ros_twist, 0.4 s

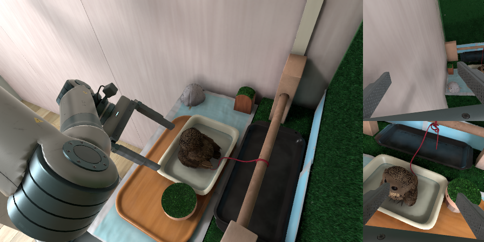R 352 -518 1003, 37 -70 -62, -88 -47 0, 128. L 503 72 1459, 54 -78 -32, -84 -53 -13, 128. Camera 167 -841 1528, 41 50 -77, 68 -73 -11

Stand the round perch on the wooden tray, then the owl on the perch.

right_twist: {linear: {x: 0.026, y: 0.028, z: -0.007}, angular: {x: 0.00, y: 0.01, z: -0.04}}
right_gripper: {position: 0.128}
left_twist: {linear: {x: -0.002, y: 0.000, z: 0.001}, angular: {x: 0.00, y: 0.00, z: 0.00}}
left_gripper: {position: 0.128}
